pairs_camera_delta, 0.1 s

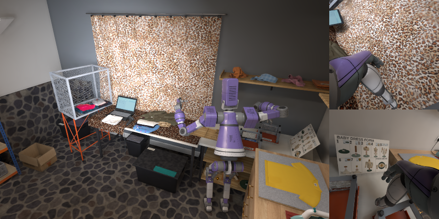R 1129 140 2156, 29 77 56, 53 36 -77, 55, tips 15 12 125, 24 81 125, 6 82 125, -10 40 66. L 234 -121 2375, 77 -25 58, 64 34 -70, 96, tips 15 12 123, 21 -106 124, 4 -106 125, -13 -107 122. Base. Camera 1340, 1 -90 -43

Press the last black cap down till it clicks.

R: position x=-42 y=+6 z=+2 rotation rx=+0.0 ry=-0.1 rz=+0.5 grip=+1 thumb thumb_x=+0 thumb_y=+0 thumb_z=+0 index index_x=+0 index_y=+1 index_z=+0 middle middle_x=+0 middle_y=+0 middle_z=+0 ring ring_x=+0 ring_y=+0 ring_z=+0 | L: position x=+0 y=+0 z=+0 rotation rx=-0.1 ry=+0.0 rz=+0.1 middle middle_x=+0 middle_y=+0 middle_z=+0 | base forward=+0 left=+0 turn_left=+0.0
